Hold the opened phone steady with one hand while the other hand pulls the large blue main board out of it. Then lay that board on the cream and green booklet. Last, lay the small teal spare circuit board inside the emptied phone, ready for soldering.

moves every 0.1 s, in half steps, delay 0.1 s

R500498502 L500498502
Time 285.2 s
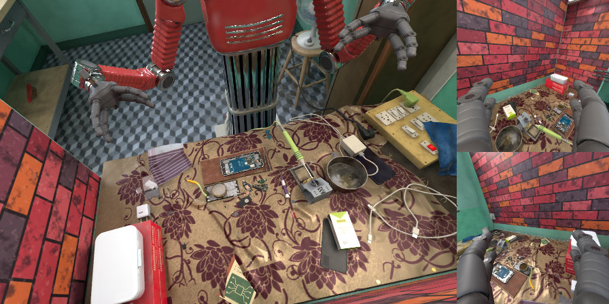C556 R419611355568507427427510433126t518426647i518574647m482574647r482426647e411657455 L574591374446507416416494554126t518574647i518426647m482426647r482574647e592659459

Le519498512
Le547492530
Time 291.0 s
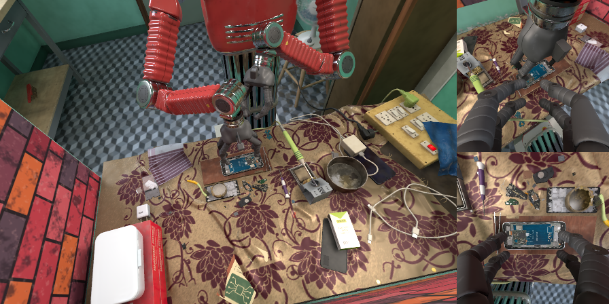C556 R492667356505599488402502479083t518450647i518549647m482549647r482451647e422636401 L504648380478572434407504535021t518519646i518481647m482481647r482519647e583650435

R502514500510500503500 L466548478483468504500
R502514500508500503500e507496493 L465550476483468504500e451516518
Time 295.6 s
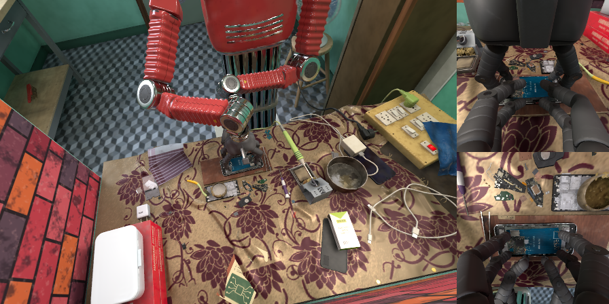C556 R493676355500600500402500480077t518456647i518550647m482549647r482454646e425633398 L491675363511552415401499487022t518519646i518481647m482481646r482518647e558657446

R500484500
R500482500
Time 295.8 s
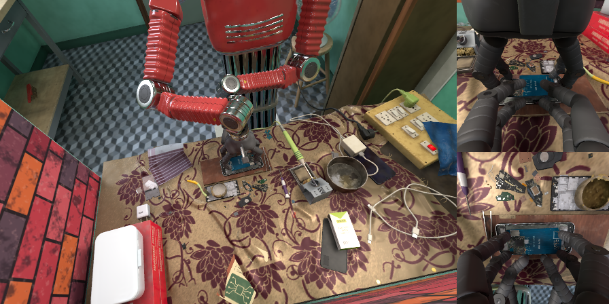C556 R493675355500600500402500480077t518456647i518550647m482549647r482454646e425633397 L491675363511552415401499487022t518519646i518481647m482481646r482519646e558657446

Lr500510503
R500494500
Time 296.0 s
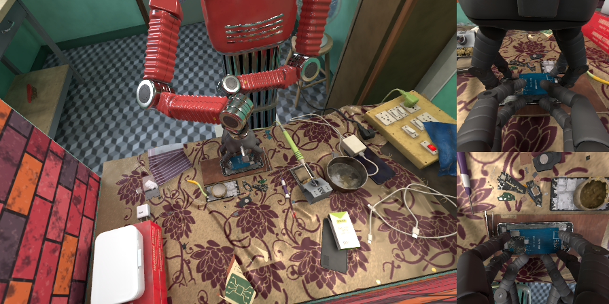C556 R493673355500600500402500479077t518456647i518550647m482549647r482454646e425633397 L491675363511552415401499487022t518519646i518481647m482481646r482519646e558657446

hold
hold
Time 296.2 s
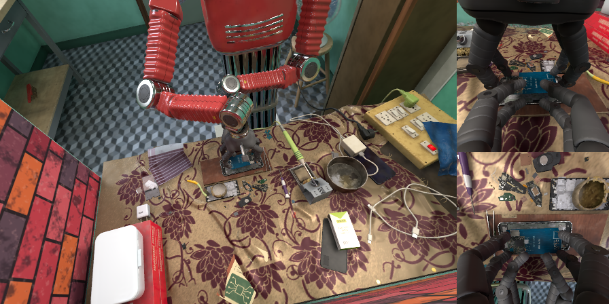C556 R493672355500600500402500479077t518456647i518550647m482549647r482454646e425633397 L491675363511552415401499487022t518519646i518481647m482481646r482519646e558657446

hold
Lr500510504
R498500498
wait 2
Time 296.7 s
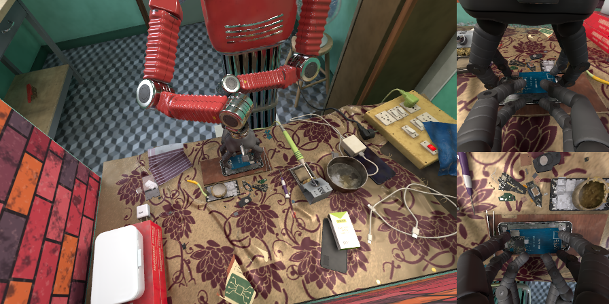C556 R493673355500600500402500479077t518456647i518550647m482549647r482454646e425633397 L491675363511552415401499487022t518519646i518481647m482481646r482519647e558657446

hold
R502492486498496500500t500537490i500444483m500444483r500554482 L502492502t500504500i500496500m500497500r500515503
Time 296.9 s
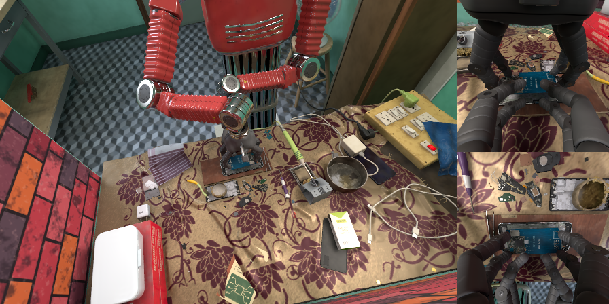C556 R493673355500600500402500479077t518456647i518550647m482549647r482454646e425632397 L491675363511552415401499487022t518519646i518481647m482481646r482519647e558657446

R504486470496494498500t500534492i500449487m500449486r500549486 L502468502500502496500t500507500i500493500m500493500r500519502
R507478457494490497500t500531493i500453489m500453489r500545488 L506436501494508497500t500510500i500490500m500490500r500521500e503504508
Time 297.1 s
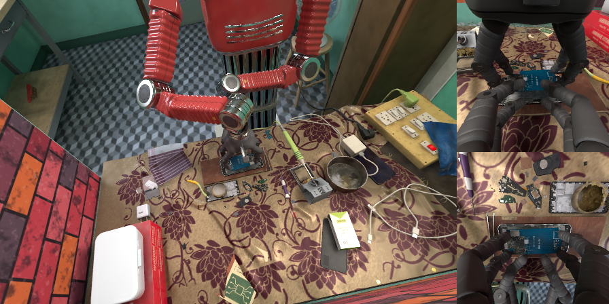C556 R493672353500600499403500478077t518456647i518550647m482549647r482454646e425632396 L491674363511553416401500487025t518521647i518479647m482480646r482527649e558657447

R508474451492488497500t500528494i500456491m500456490r500542490 L512416499490514499500t500511500i500489500m500489500r500506498
R505466444491486495500t500527495i500458492m500458492r500540491 L519412494484522498500m500492500r500498498
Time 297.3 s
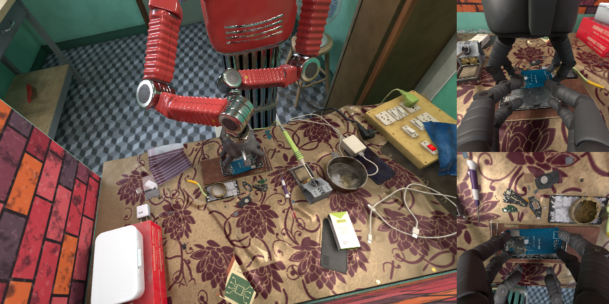C556 R494670348501600497403501474077t518456647i518550647m482549647r482454646e426630394 L491667363508551414400500491038t518527647i518473647m482473647r482538649e558657447

R502460436491484495500t500526495i500460492m500460492r500538492 L522412485480528498500r500494498
R500454432491482495500t500525496i500461493m500461493r500537493e503462472 L524426483478532497500r500496499e580488475
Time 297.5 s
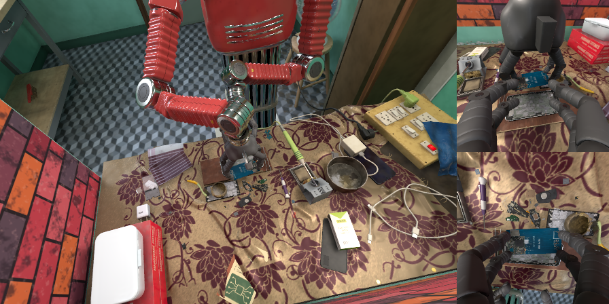C556 R494666342504600494405502469077t518456647i518550647m482549647r482454646e427628392 L493657362501545411400501500048t518533647i518468647m482468647r482536647e562658446

R498450435489482495500t500524496i500462494m500462493 L526436483478532499500e588484474
R491446439489482495500r500536493 L526444481478532499500e591480477
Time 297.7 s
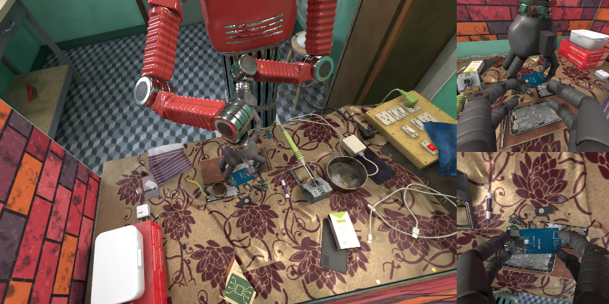C556 R494662334506599491407502463077t518456647i518550647m482549647r482453646e428624389 L496650360490538408401502511050t518533647i518467647m482467647r482534647e570657444

R487446442491484495500i500463494m500463494 L527448477478530499500e589474479
R485442440491484495500r500535494 L534440472480532498500e594462473
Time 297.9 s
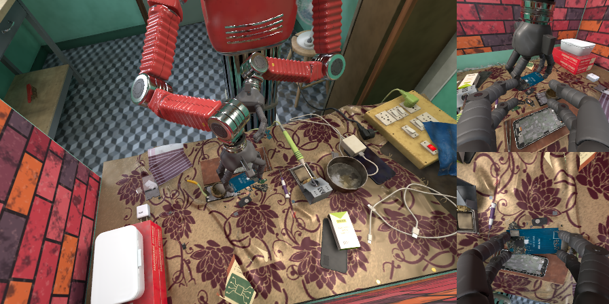C556 R494656328508599488410502457077t518456647i518550647m482549647r482453646e428620387 L498644358480531407403503522050t518533647i518467647m482467647r482534647e579655441

R487442442491484495500t500523496 L538432468482532498500e597450467
R487442442491486495500i500464494m500464494 L545420463488530499500e594436459
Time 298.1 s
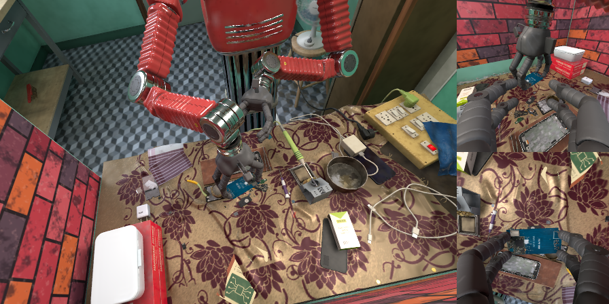C556 R492650321511598485413503451077t518456647i518550647m482549647r482453647e428616385 L501638354470525408406506533050t518533647i518467647m482467647r482533647e589651439

R485442440490488497500 L549410460494526497500e590422453
R489444440490488497500 L549408460500522496500e579412449
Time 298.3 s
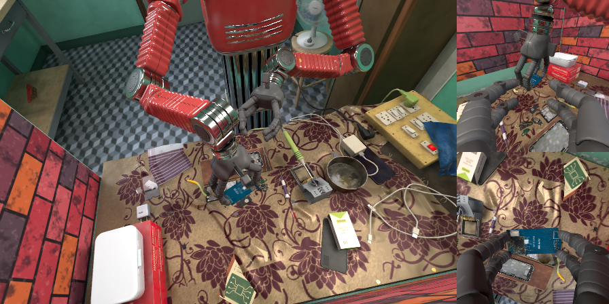C556 R491645315514598483415502447077t518456647i518550646m482549647r482453647e429612383 L506629350460522411410508542050t518533647i518467647m482467647r482533647e599644434

R491444439492488497500 L549406458504518497500e571402448
R491446440492488497500 L547408459511514495500
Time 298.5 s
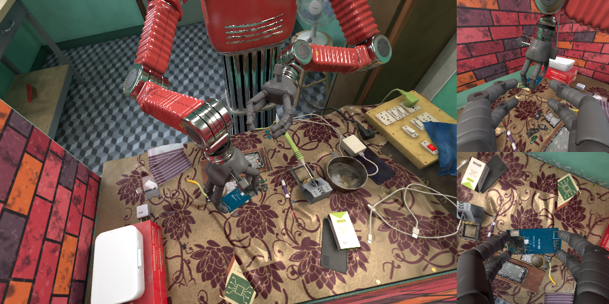C556 R490639308515597480418502443077t518456647i518550646m482549647r482453647e430607380 L511620346454523414413509549050t518533647i518467647m482467647r482533647e607635429

R489444438492490497500 L550406456513510496500
R491448442493490495500 L548408457517508496500
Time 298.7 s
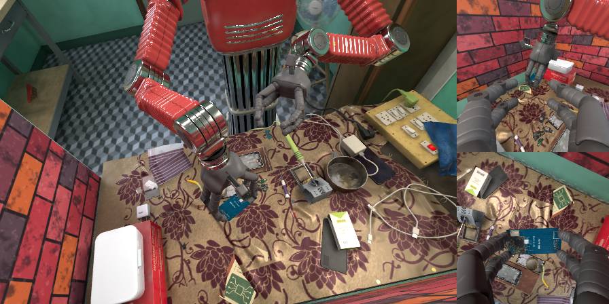C556 R489634302517596479420501440077t518456647i518550646m482549647r482453647e433603378 L516610341451527417416509553050t518533647i518467647m482467647r482533647e614625424

R492452447494492497500 L547410461517506494500e534394468
R494456449494492497500 L547408461519504494500e528394471
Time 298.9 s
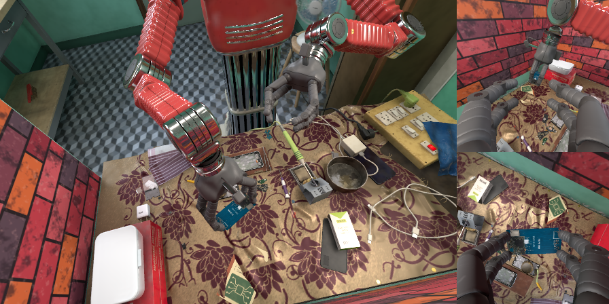C556 R488629296520596478422501437077t518456647i518550646m482549647r482454647e436598376 L521601337449532420417507555050t518533647i518467647m482467647r482533647e618615420

R496460453494494499500 L545414463519504494500e515406476
R497466461496494500500 L538426468519502496500e504426480
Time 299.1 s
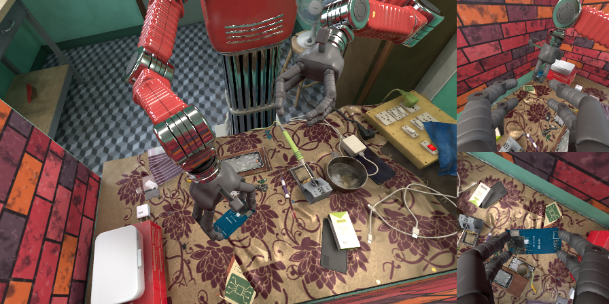C556 R488625290521595477424501435077t518456647i518550646m482549647r482454647e439592375 L526592332449539423418505557050t518533647i518467647m482467647r482533647e621603417

R496468465496494500500 L534434472517500496500e498436482
R497474471496496498500 L527444479515500496500
